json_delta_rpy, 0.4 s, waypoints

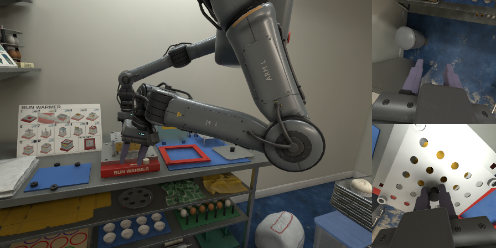R 601 -130 156, 0 1 -100, -1 -100 -1, 21. L 296 224 217, 34 0 -94, -67 -70 -25, 42. Base. Camera -79 687 482, 38 -89 -25, -91 -40 5

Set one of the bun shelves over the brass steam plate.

{"right": {"position": {"x": 0.7, "y": 0.4, "z": -10.3}, "grip": 0.00}, "left": {"position": {"x": 0.5, "y": 1.0, "z": 0.2}, "rotation": {"roll": -0.1, "pitch": 0.3, "yaw": -0.2}}, "base": {"forward": 0.0, "left": -0.1, "turn_left": 0.1}}
